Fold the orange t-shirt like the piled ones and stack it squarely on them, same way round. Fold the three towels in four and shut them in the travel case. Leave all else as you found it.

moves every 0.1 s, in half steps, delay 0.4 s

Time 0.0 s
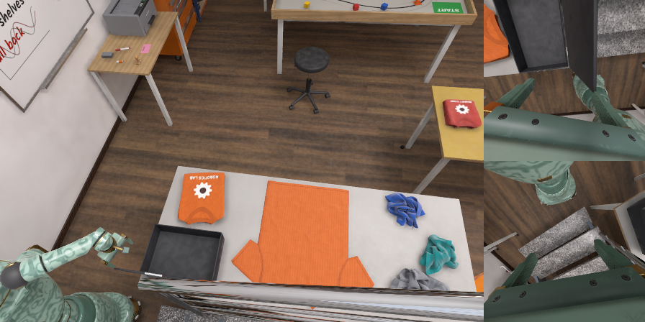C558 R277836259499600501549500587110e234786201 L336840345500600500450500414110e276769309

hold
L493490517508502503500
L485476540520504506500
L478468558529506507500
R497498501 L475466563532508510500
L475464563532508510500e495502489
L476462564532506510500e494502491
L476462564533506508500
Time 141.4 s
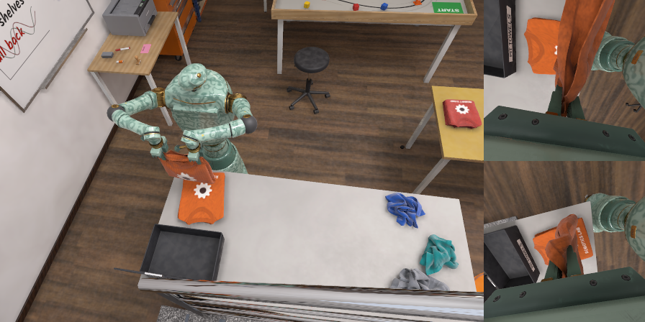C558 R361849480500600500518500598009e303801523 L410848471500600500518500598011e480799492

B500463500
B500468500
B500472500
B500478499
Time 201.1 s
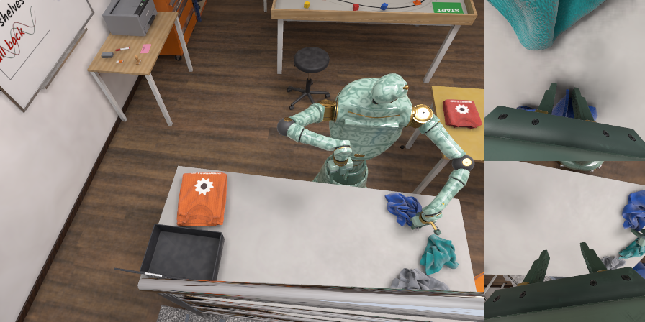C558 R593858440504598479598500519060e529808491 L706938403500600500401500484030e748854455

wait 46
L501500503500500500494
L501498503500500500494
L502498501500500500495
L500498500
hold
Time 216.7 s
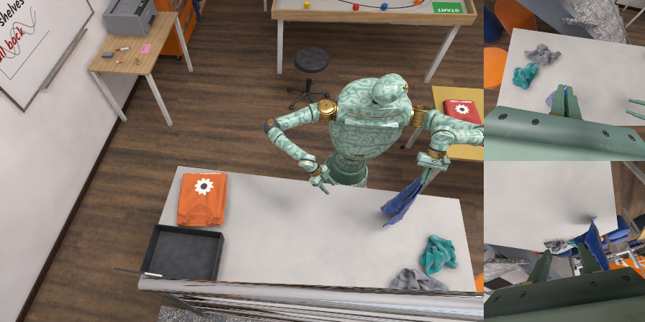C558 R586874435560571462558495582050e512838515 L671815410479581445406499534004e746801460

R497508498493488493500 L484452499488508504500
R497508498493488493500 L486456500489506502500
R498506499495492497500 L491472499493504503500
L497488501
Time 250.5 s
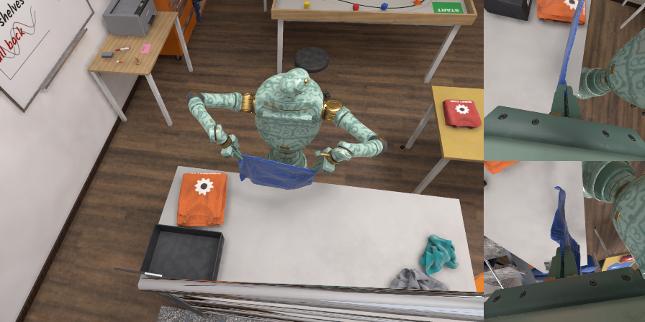C558 R472837466548587489522500598003e412798536 L561838447450586512522500597004e641830472

R511554527 L512550532
R509554526501496498500 L512550532500496500500
R508554527501496498500e484536506 L512550532
R509554526e483538508 L514550533499498497500
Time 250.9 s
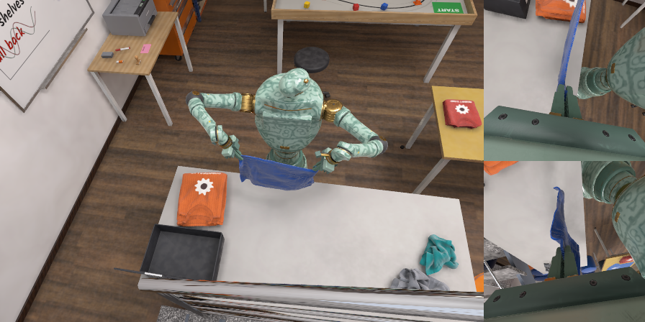C558 R472842468548587489522500598003e411800537 L561842449451586511522500598004e643832474

R509554526498496499500 L512550532499498497500
R507552519 L509550523
R504550515 L505550513
R502550508 L503550507
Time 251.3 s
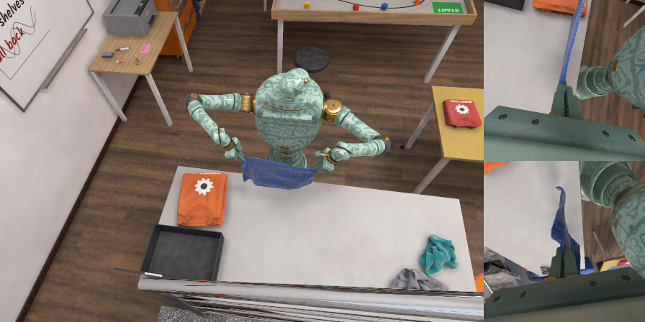C558 R474853473549587490520500598003e407806539 L564853456450586510519500598004e649838479

R501550506 L503548502
R499542494 L501542491
R498534482 L499534480
R496532473 L497532472
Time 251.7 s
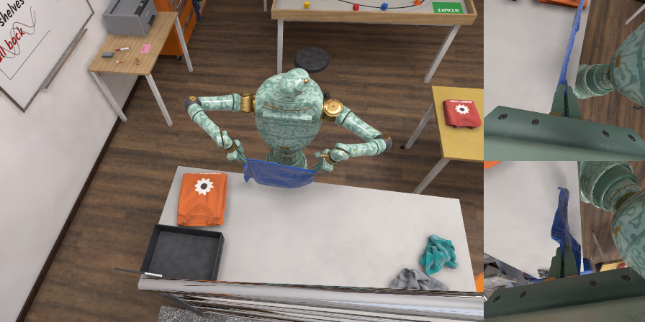C558 R475864477549587490518501598003e405812540 L565863461451586509519500598004e654843483

R496532471 L497530469
R495530468 L496528466
R493528467 L497528464
R495528465 L497528462
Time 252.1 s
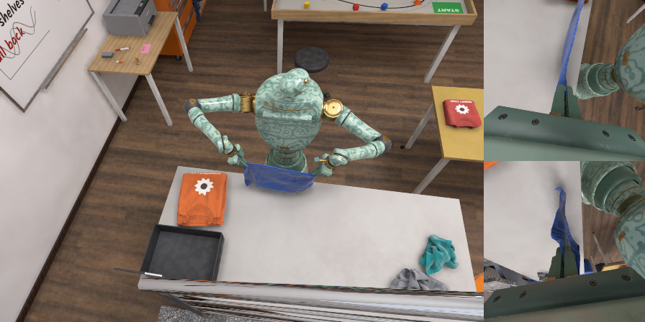C558 R475873475549587490518500598003e405815538 L565872459451586510519500598004e654847484

R496528463 L495526461
R494528462e515500467 L495526461
R493526464e515504467 L497528462
R493526464500500500500 L497528462
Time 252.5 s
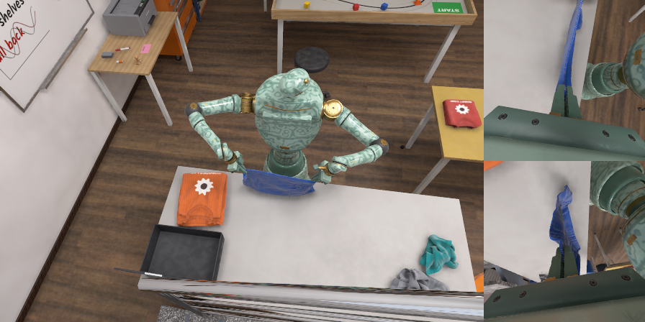C558 R474879468549587491518500598003e406816532 L564879452451586510519500598004e651851482

R495526465 L497526462
R495528465 L494528462
R494528462 L495526461
R494528462 L495526461
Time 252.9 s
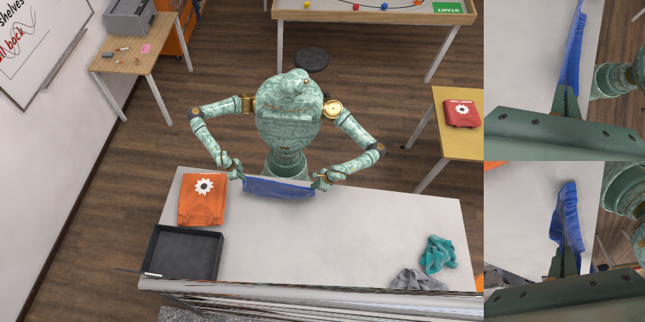C558 R472885460549587491518500598003e409817525 L562884444451586510519500598004e647855480

R493526464 L497524462
R493526464 L497526462
R493526464 L497526462
R493526464 L495526461
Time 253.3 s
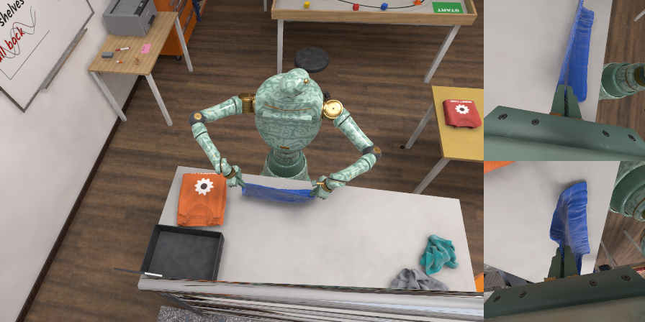C558 R471891452549587491518500598003e412820519 L560890436451586510519500598004e642858477

R494524462 L496524459
R495520465 L497518462
R495516465 L497512464
R493512467 L497510464
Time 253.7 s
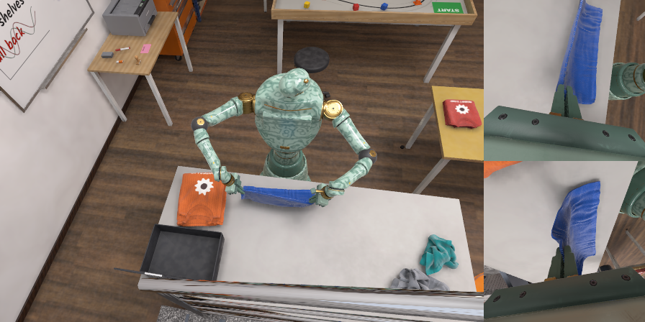C558 R469897445549587491518500598003e416824512 L559896428451586510519500598004e637860474

R493510467 L498510463
R493512467 L496510463
R495512468 L496508466
R496508481 L500504478
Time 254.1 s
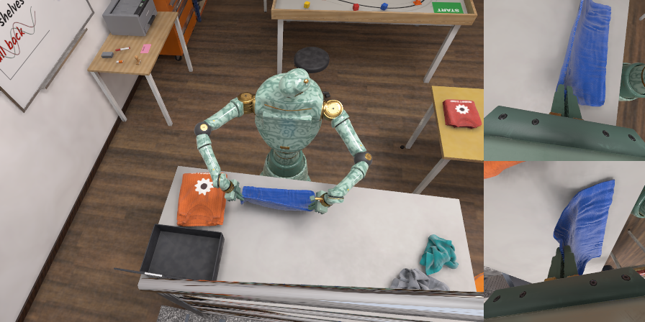C558 R468901437549587491518500598003e420828507 L558900420451586510519500598004e631862471

hold
R502498501 L504498498
hold
hold
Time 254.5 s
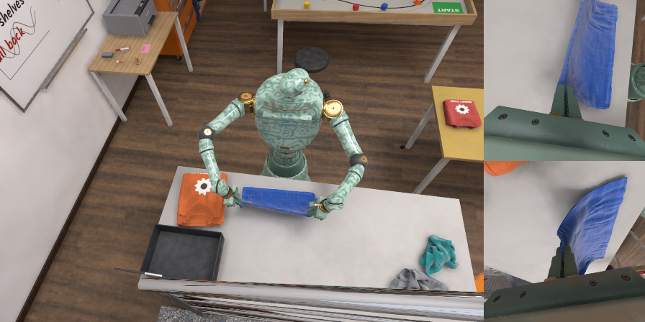C558 R467904430549587491518500598003e425831501 L556903413451586510519500598004e624862468

hold
hold
hold
R503504514497500508500 L504502515496498492500
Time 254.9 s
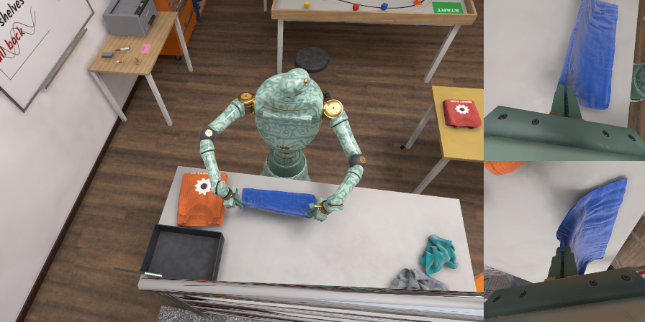C558 R466904429549587490518500598003e425831501 L556903412451587509519500598004e623862468

R505510525494500516500 L508508532488498485500
R505510532492500519500 L510508538485498483500
R507510533492500519500 L511510541485498483500
R506516541488500514500 L509514544485500490500
R508520549484500509500 L511518548483500496500
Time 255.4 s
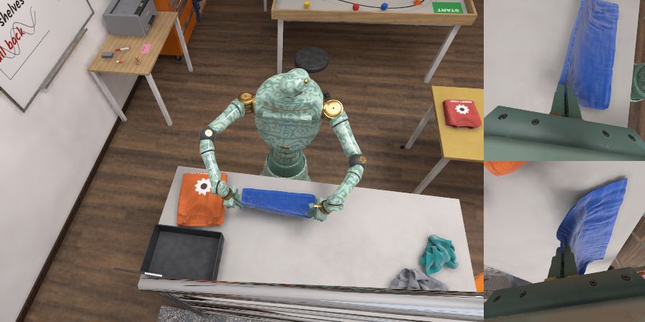C558 R467904429547588490519501598003e425831501 L556904413452587508518501598004e624862468

R511520556483498503500e461504544 L512518554483500500500
R511518556482498502500e460518545 L512518554482500502500
R509520547483500500500e465526541 L510520546483500503500
R509522540486500500500e471526536 L508520539486500503500
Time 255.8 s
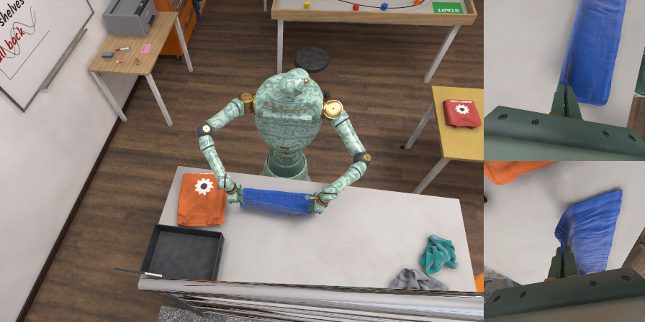C558 R468907436535592484518510598003e422825505 L558906421461592498518510598004e632864473

R509522537487500501500e477522530 L508520534487500501500
R508522539489498502500e482526527 L510522536487500501500
R509522540487498501500e479528532 L509520537489498502500
R508522539487500501500e480536533 L507520536489498502500
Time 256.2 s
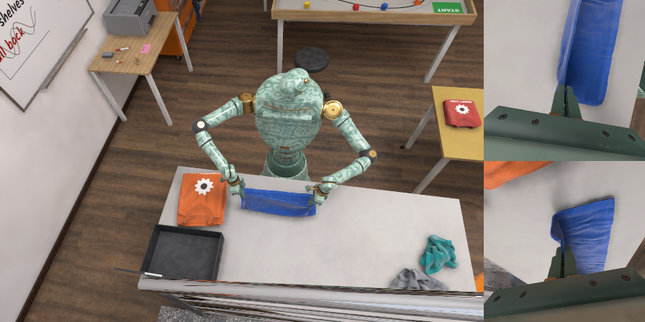C558 R469911447533591473518522596003e414828514 L560911432459590487518522596004e642867481

R507524533487500501500e482542534 L508524532487500501500
R506524531487500501500e485542533 L507524529487500501500
R506528531487500501500e488546533 L508526527487500501500
R507528529487500501500e490546532 L507526526487500501500
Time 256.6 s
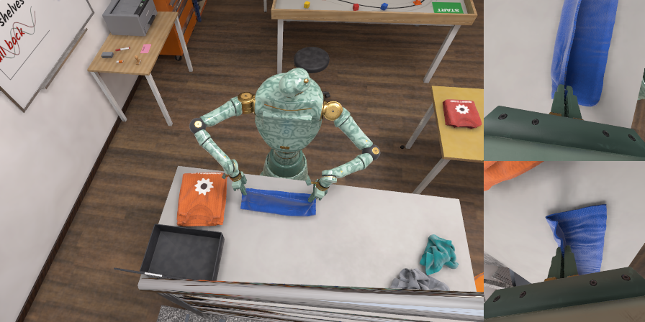C558 R471916454532589466517530594003e410833520 L561915440458588479517530594004e647869488

R505528528487500501500e492546533 L507528526487500501500
R507526529487500501500e494544534 L507528526489500502500
R505528528489500502500e496542531 L505528525490500501500
R505530525492498502500e498540528 L505530521490498501500
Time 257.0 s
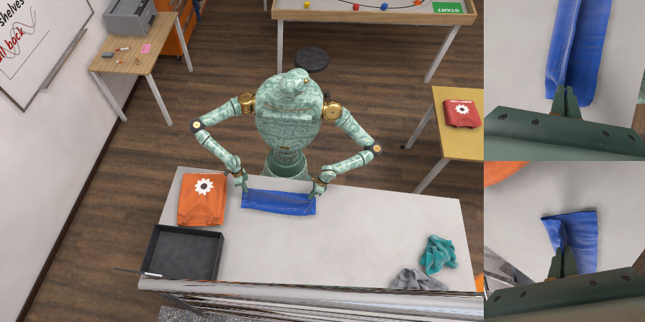C558 R472921460530586458517539591003e407842526 L562920446457586472517539591004e651871494

R504532522493498500500e502544530 L507530519492498502500
R505530518493500500500e504556541 L505528518494500501500
R503520514e504546537 L504518512496500499500
Re501522520
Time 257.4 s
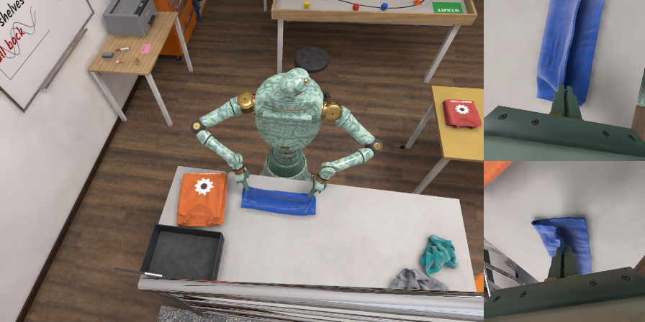C558 R473927466529582451516546587003e406850533 L563926451455583465517546587004e654873500

hold
L501498498500500500500
hold
R499500502 L502500501
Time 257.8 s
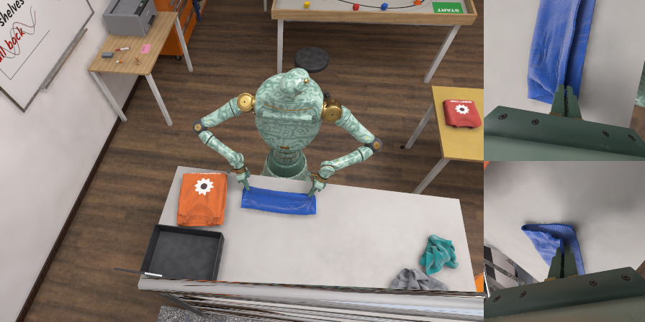C558 R474933469528580448516550585003e406860539 L564932455455581462516550585004e655876504

R496510502e502514511 L503510502
R495522504500500500510e505526518 L505522503500500500509
R496518507499500502509e505524518 L504518505
R498506506499500502520e503516517 L504508505500498500522
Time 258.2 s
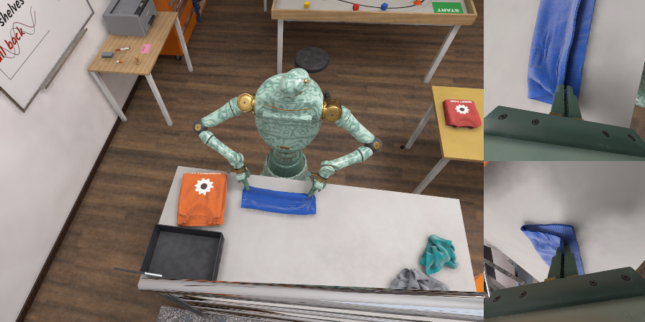C558 R474933469529580448516550585003e406861540 L564932454455580461516550585004e655876504

R501498506e503510514 L501500506
R503496507e501508513 L502500508500500500500
R502498508e501508513 L500498507
R502496508500500500504e501508513 L500496507500500500505
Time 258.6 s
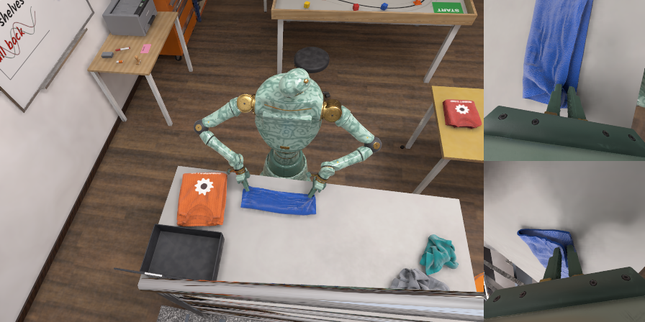C558 R473936470528580448516550585012e407864542 L564935455455580461516550585013e655877505

R502490508501500498500 L502490508501500498500
R502484508503500499500 L502484511503500499500
R502480508504500501500 L501478510504500501500
R503478509506500499510 L502476508506500499510
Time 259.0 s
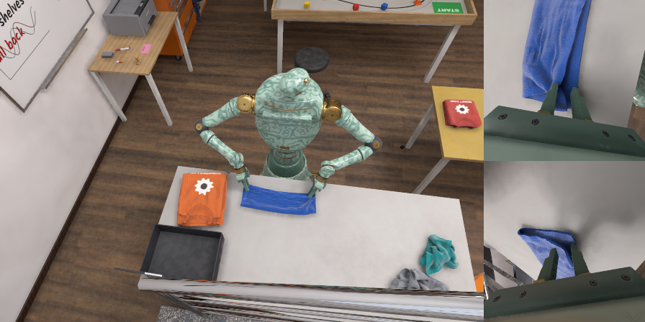C558 R473936471528580448515550585026e407866545 L565935456455580461516550585026e655876506

R501466506509500497500 L501468506511500498500
R501456503517500497500 L501456503517500497500
R499450502519500496500 L499448502519500496500
R501448503521500497500 L499448502521500497500
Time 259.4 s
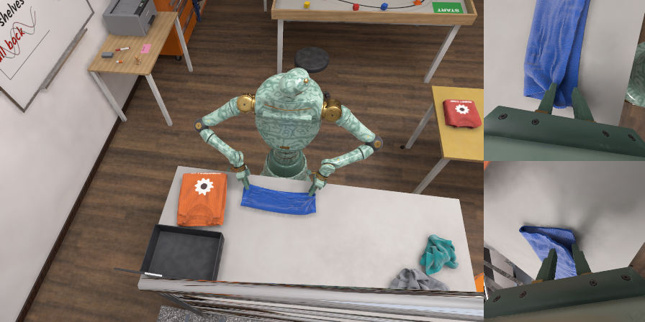C558 R474933473528581449516548586030e407865546 L565932458455581463516548586030e656875506

R501448503521500497500 L499448502521500497500
R502448501521500495510 L500450500519500496510
R499450490521500495500 L497450491519500496500
R497452476519500496500 L496452478519500496500
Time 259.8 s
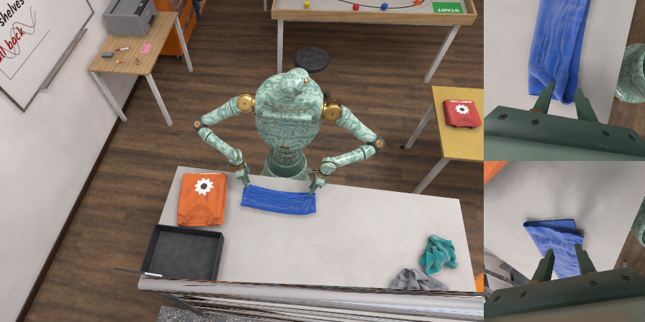C558 R474925474530585458517539591040e405861545 L565924459457586471517539591040e657870501

R496452471518500498500 L494452469521500497500
R496454471519500496500 L494452469520500499500
R494452469519500496500e510478456 L493452471518500498500
R496454471517500497500 L495454472517500497500
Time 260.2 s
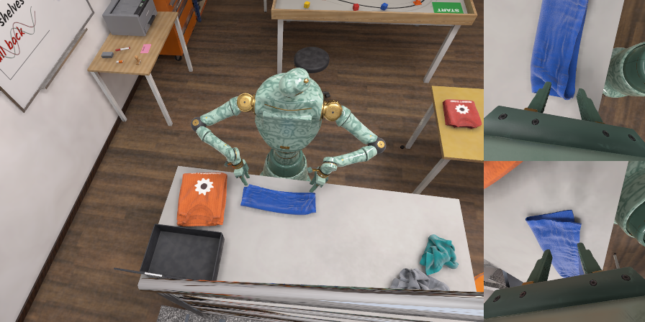C558 R474914473533590471518524595050e405856540 L565913458459590484518525595050e655866495

R496470481511500498500 L496470481511500498500
hold
R500498500
L501498503500500500500
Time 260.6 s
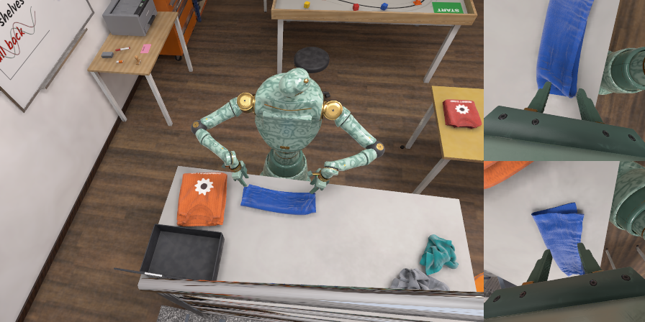C558 R473904467535592484518510598050e407853531 L564903452461592497518511598050e650862486

hold
hold
hold
R501498503
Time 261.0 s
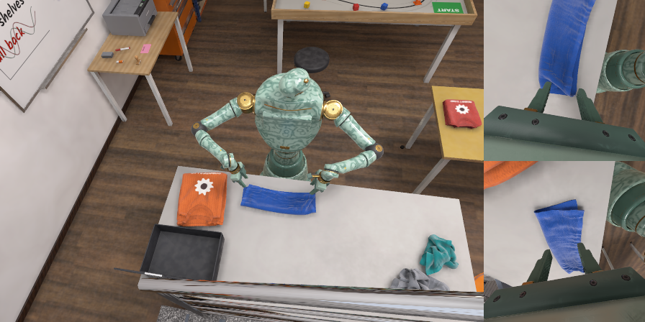C558 R472900464536592488518505598050e408851528 L563899449462593502518506598050e648860483

R501502506501492503490 L507496500500498500500
R505512511500478507500 L522492500501492498500
R509518516498468511500 L532488500501490496500
R512518518498464511500 L536486500502488494500
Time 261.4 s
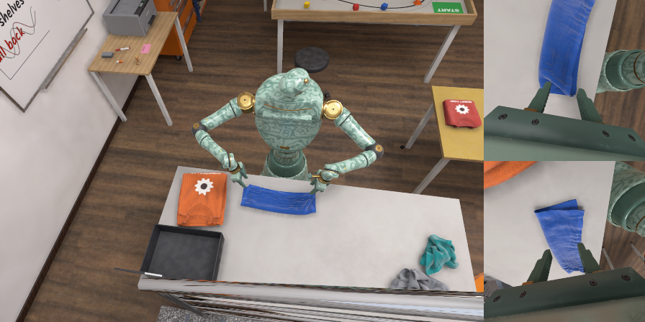C558 R472900464536592488518505598050e408851528 L563899449462593502518505598050e648860483

R512518518499464512500 L536484500503488495500
R510520517499464512500 L537484498502488497500
R510520517498464513500 L537486498502488497500
R511520519498464513500 L536486500501488496500
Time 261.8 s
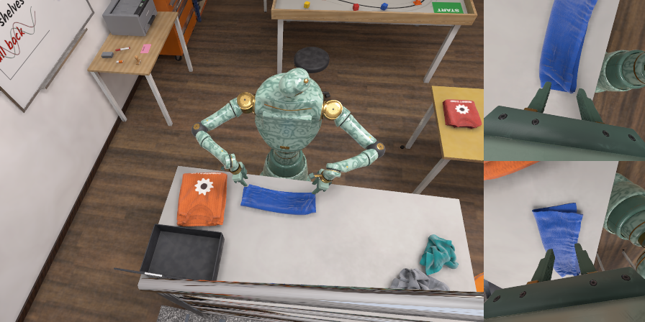C558 R473902466534594493505506600040e408851526 L567898449464593501514505599050e650858484

R511518519499464512500 L536484500501488496500
R509520518499462512500 L536484500501488496500
R510518517499462512500 L536486500503488495500
R512518518499464512500 L536486500503488495500
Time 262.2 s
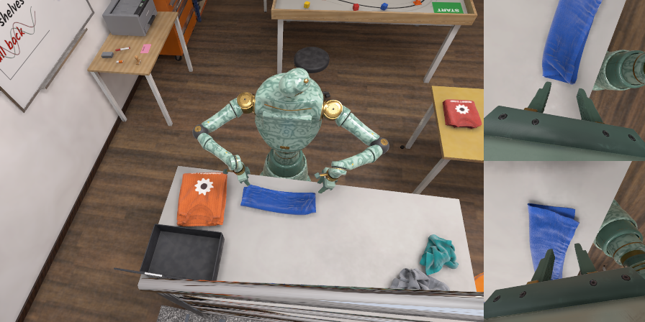C558 R475907470526596500477507597040e410851522 L575895449466594499505503600050e655854487

R510520517498464511500 L536486500502488497500
R509520518498464511500 L536484500501488496500
R509520516498464511500 L536484500501490496500
R506522509497466508500 L536486500502490497500
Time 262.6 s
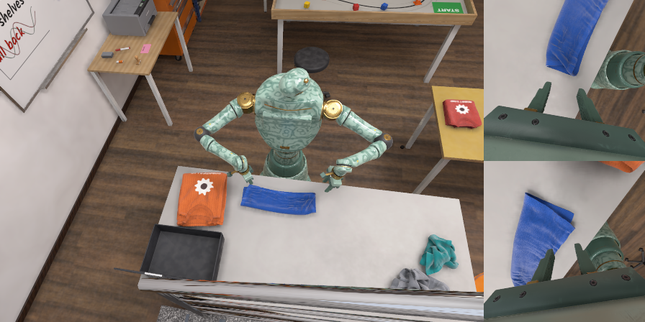C558 R478911473517598505451504587040e413850518 L582892449470595497496502600050e659850491

R503526502495468504500 L530488498502490497500
R502528501495468504500 L516492498
R501528503496468502500
R502526501494466501500 L499500502
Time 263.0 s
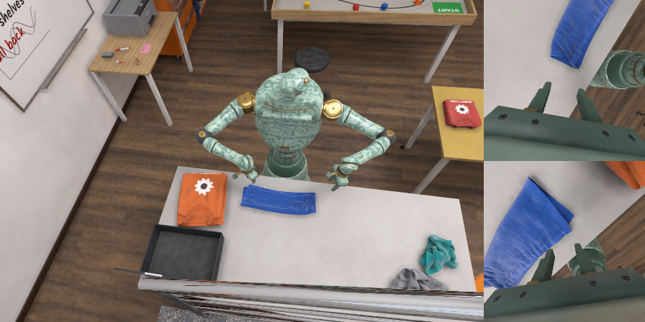C558 R480915477508599507430501571040e416850513 L590889448473596496488501599050e662846495

R503526502493466503500
R503526502495468504500
R503528502495468504500
R502528501495468504500
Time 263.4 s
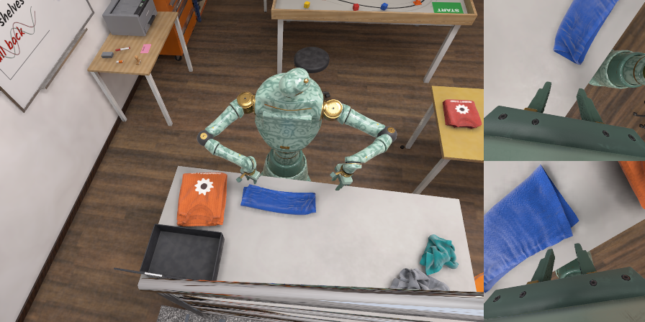C558 R480921477504600505415501552040e418851512 L594887448474597496483500599050e663844497

R502528501496474502500
R502530501497486501500e505508496
R499534502e506512499
R500534500
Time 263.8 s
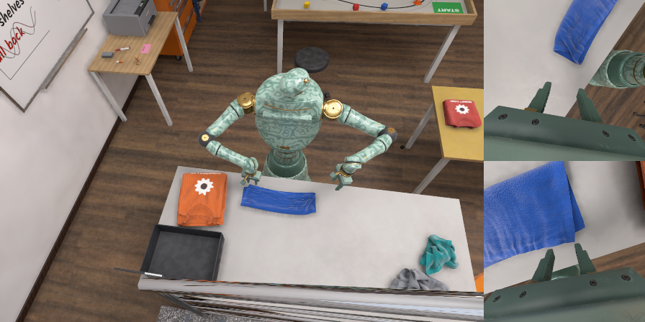C558 R481927477501600502405500530040e419853510 L594887448474597496484500599050e663844497

R500530500
R499522502
R499514502
R502512501
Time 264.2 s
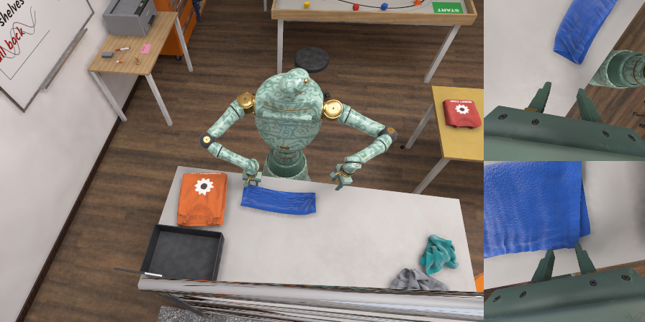C558 R481934478500600500402500518040e420855509 L594887448474597496484500599050e663845497

R502510501
hold
hold
hold
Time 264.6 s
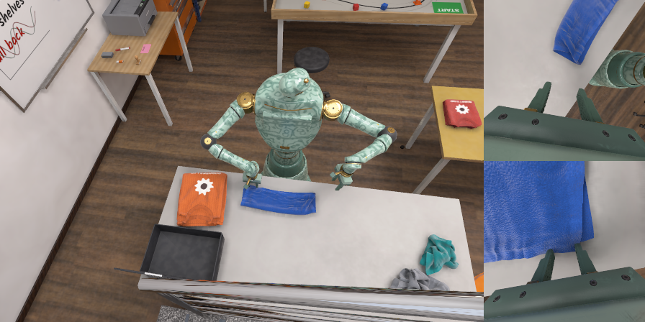C558 R481939478500600500402500518040e421857510 L594887448474597496484500599050e663844497

hold
R499508502501500498494
hold
R498506503502500501497
hold
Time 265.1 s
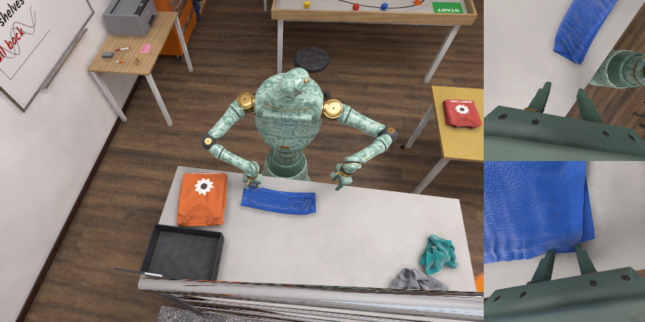C558 R481939477500600499402500518040e422858510 L594887448474597496484500599050e663844497

hold
hold
R497508501501500498496
hold
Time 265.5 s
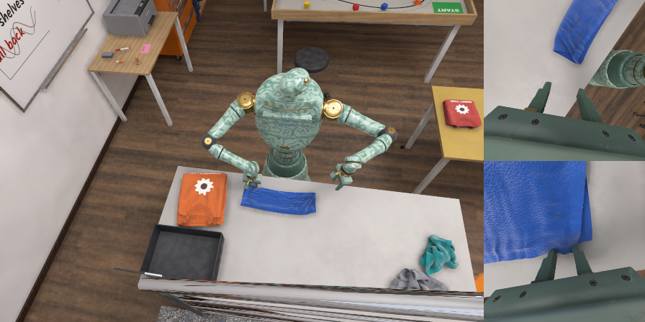C558 R481939477500600499402500518031e421858510 L594887448474597496484500599050e663844497

R496506502502500501497
hold
hold
hold
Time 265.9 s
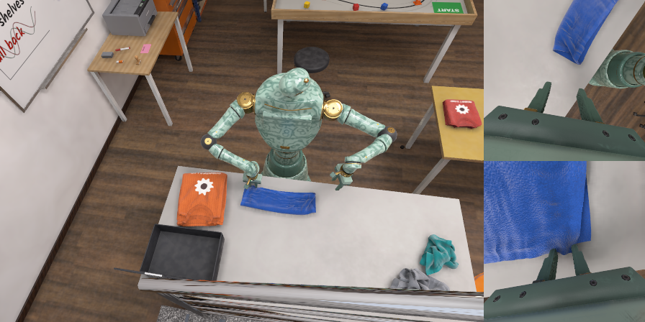C558 R481939477500600499402500518027e421858510 L594887448474597496484500599050e663844497

R499508502500500500495
R496508502
L500500500
hold
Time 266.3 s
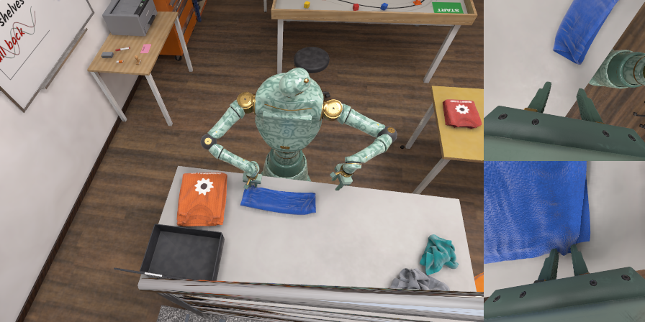C558 R481939477500600500402500518024e421858510 L594887448474597496484500599050e663844497

R496506502503500499494
hold
R497508501502502501497
hold
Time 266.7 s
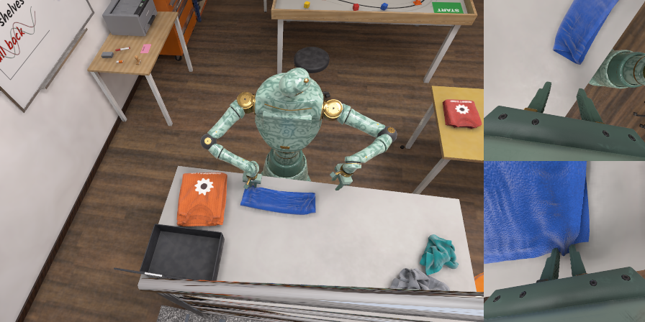C558 R481939477500600499402500518020e421858510 L594887448474597496484500599050e663844497

R498506503502500501497
hold
R497508501500500500497
hold
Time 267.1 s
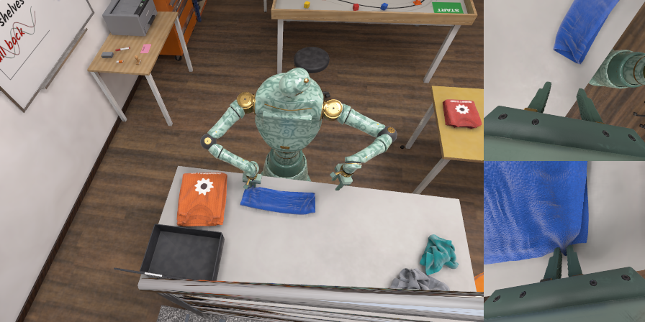C558 R481939477500600500402500518012e421858510 L594887448474597496484500599050e663844497

hold
hold
R496506502
R496506502503500499490
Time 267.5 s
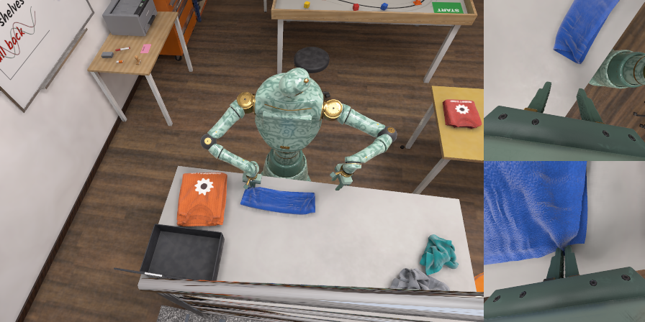C558 R481939478500600500402500518005e421858510 L594887448474597496484500599050e663844497

hold
hold
hold
hold
hold
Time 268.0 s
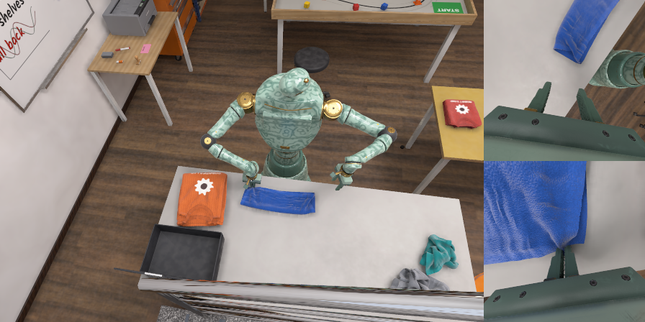C558 R481939478500600500402500518004e421858510 L594887448474597496484500599050e663844497

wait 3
R497498501
R497486498
R496478495
R497476493
R497484491
R495494487
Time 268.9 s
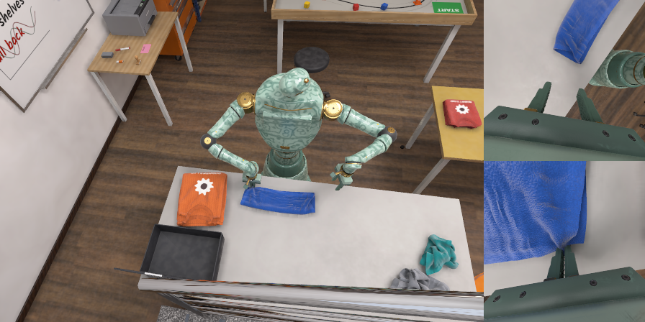C558 R480939478500600500402500518004e421858510 L594887448474597496484500599050e663844497

R493498486
R493500486
R497508491
R498516496499500502516
